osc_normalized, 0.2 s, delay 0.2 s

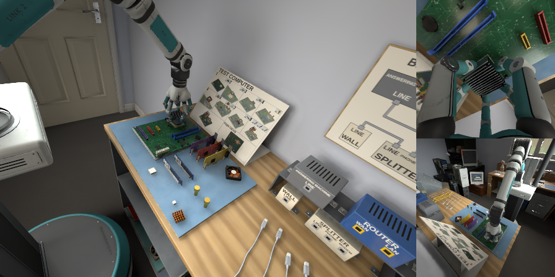R 647 93 73, 0 -1 -100, 1 100 -1, 59, tips 0 -40 146, 36 -12 146, 21 29 146, -21 30 146, -34 -12 146. Base. Camera 206 -556 581, 57 54 -62, 77 -62 17

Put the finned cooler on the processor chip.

[-0.002, 0.000, -0.032, 0.000, 0.000, 0.000, 0.44, 0.000, 0.000, 0.000, 0.000, 0.000, 0.000, 0.000, 0.000, 0.000, 0.000, 0.000, 0.000, 0.000, 0.000, 0.000, 0.000, 0.000, 0.000]
